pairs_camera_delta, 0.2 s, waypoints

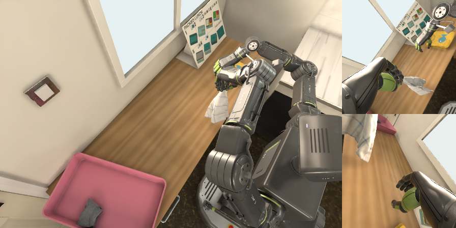R 295 -222 1077, -8 51 86, -97 16 -19, 37, tips 15 21 125, 21 73 126, 4 73 126, -12 73 121, -28 75 109. L 232 -109 765, 2 50 87, 44 77 -46, 0, tips 14 -45 123, 21 -54 125, 4 -52 124, -12 -48 122, -28 -50 109. Base. Camera 980, -1 -49 -87

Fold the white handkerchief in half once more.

R: position x=+0 y=+0 z=+0 rotation rx=-0.1 ry=-0.7 rz=+0.0 grip=+1 thumb thumb_x=+0 thumb_y=+0 thumb_z=+0 index index_x=+0 index_y=+1 index_z=+0 middle middle_x=+0 middle_y=+1 middle_z=+0 ring ring_x=+0 ring_y=+0 ring_z=+0 little little_x=+1 little_y=+0 little_z=-1 | L: position x=+6 y=+0 z=+0 rotation rx=-0.1 ry=-0.7 rz=-1.3 thumb thumb_x=+2 thumb_y=-7 thumb_z=-2 index index_x=-1 index_y=+6 index_z=-3 middle middle_x=+0 middle_y=+2 middle_z=-1 ring ring_x=+0 ring_y=+0 ring_z=+0 little little_x=+0 little_y=+0 little_z=+0 | base forward=+0 left=+0 turn_left=+0.0
